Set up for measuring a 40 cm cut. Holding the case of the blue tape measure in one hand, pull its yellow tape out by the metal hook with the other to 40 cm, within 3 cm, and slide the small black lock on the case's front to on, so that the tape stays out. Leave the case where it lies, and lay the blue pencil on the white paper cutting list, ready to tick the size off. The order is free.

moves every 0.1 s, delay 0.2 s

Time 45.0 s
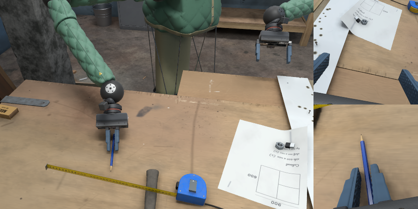C539 R456684412505559419400500493012e388589547 L614643496485556418402500518109e718612623

hold
R500498502500500501497
hold
hold
hold
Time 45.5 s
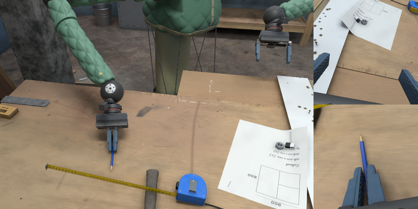C539 R455684412505559420400499493007e388589547 L614643496485556418402500518109e718612623

R501486503
R503474505
R513465507
R527465507
R541477504
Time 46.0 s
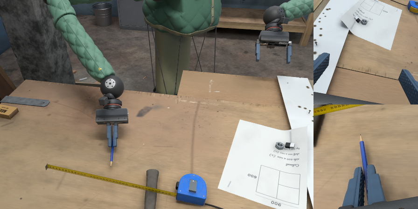C539 R458676414505559420400499493007e388585549 L614643496485556418402500518109e718612623

R550491501500501499500
R556500500
R556500499499501500500 L500499501
R556500500
R556499501500501500500
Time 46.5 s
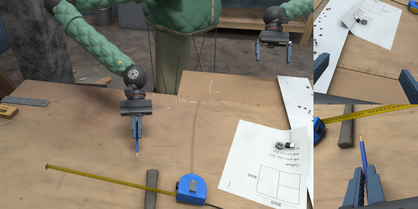C539 R484671414504559420400500495007e392600541 L614644496485556418402500518109e718612623

R555499501500501500500e530552472 L500498502
R557500500
R557500499
R557501500500501500500
R555500500
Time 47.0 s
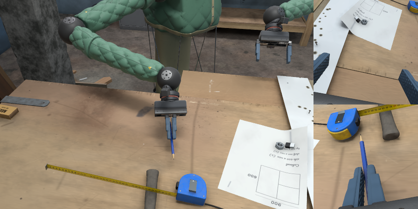C539 R514672413503559420400500496007e407625527 L614644496485556418402500518109e718612623

R555500500
R556500501499501500500
R556500501
R557500500
R554500499500501500500
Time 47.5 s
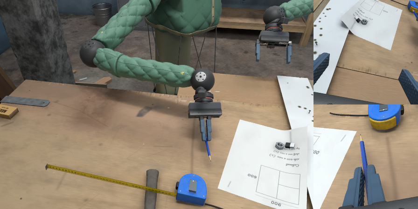C539 R544673413502559419400499497007e430645515 L614644496485556418402500517109e718612623

R556500501 L500498502
R556500500
R548504500499501500500
R540509501
R524513501
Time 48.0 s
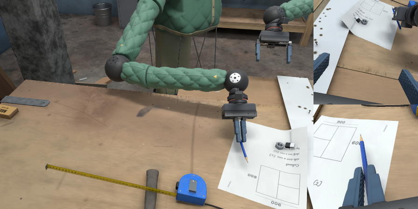C539 R572675412501559419400499499007e456656507 L614644496485556418402500518109e718612623

R509516501
R501516501
R500513502
R501507501
R501502501
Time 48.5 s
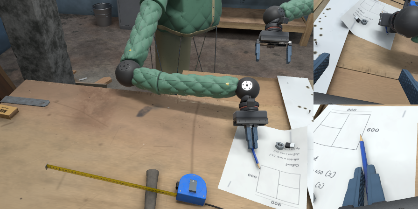C539 R578684412500559419400499499007e462660507 L614643496486556418402500517109e718612623

hold
hold
R500499501500500500523
hold
hold
hold
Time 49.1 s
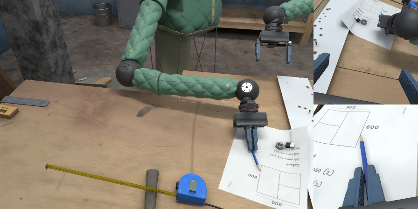C539 R578684412500559419400499499021e463660507 L614644496485556418402500518109e718612623

hold
R500498501
R500496502
R500488505
R500477509500500500540
R500464516500500500540
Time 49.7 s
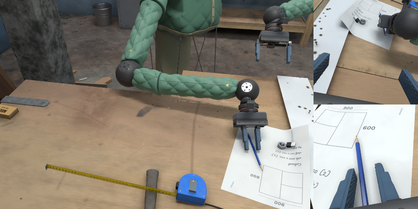C539 R578683413500559419400499499030e462660507 L614644496485556418402500518109e718612623

R500456524500500500540
R500455530500500500540
R500458532500500500540
R500468526500500500523
R500477518
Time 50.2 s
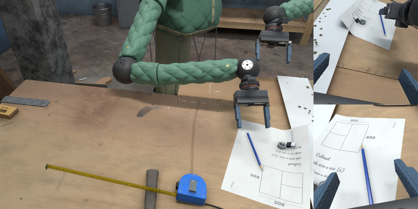C539 R578663425501559419400500499107e459654505 L614643496485556418402500518109e718612623

R500489510
hold
R500498501
hold
hold
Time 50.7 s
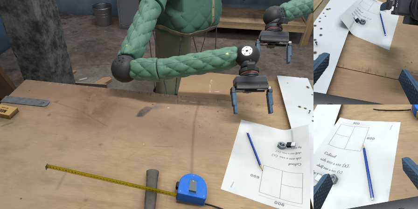C539 R578657430501559419400500499110e459653504 L614644496485556418402500518109e718612623

hold
hold
hold
hold
hold
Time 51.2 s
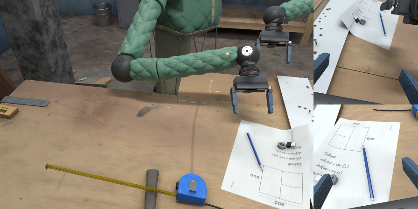C539 R578657429501559419400500499110e459653504 L614643496485556418402500518109e718612623

hold
hold
hold
hold
hold
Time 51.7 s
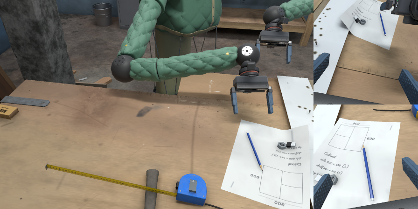C539 R578657429501559419400500499110e459653504 L614644496485556418402500518109e718612623

done
